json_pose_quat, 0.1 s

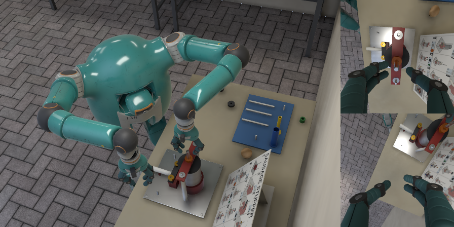R 546 -132 352, -1 0 -100, 27 96 0, 27, tips 0 -22 145, 12 22 147, -12 21 147. L 453 85 268, 0 -1 -100, 71 70 0, 37, tips 0 27 145, 12 -26 146, -12 -26 146. Base. Camera 1216 -184 1463, -61 18 -77, 39 92 -10
{"right": {"position": [0.546, -0.132, 0.352], "rotation": [0.007, -0.134, -0.991, 0.001], "gripper": 0.027, "thumb": [0.000, -0.022, 0.145], "index": [0.012, 0.022, 0.147], "middle": [-0.012, 0.021, 0.147]}, "left": {"position": [0.453, 0.085, 0.268], "rotation": [0.003, 0.384, 0.923, -0.002], "gripper": 0.037, "thumb": [0.000, 0.027, 0.145], "index": [0.012, -0.026, 0.146], "middle": [-0.012, -0.026, 0.146]}, "base": [0.000, 0.000, 0.000]}

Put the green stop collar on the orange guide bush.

{"right": {"position": [0.546, -0.132, 0.351], "thumb": [0.000, -0.023, 0.145], "index": [0.012, 0.021, 0.147], "middle": [-0.012, 0.022, 0.147]}, "left": {"position": [0.453, 0.085, 0.282], "rotation": [0.002, 0.384, 0.923, -0.002], "middle": [-0.012, -0.027, 0.146]}}
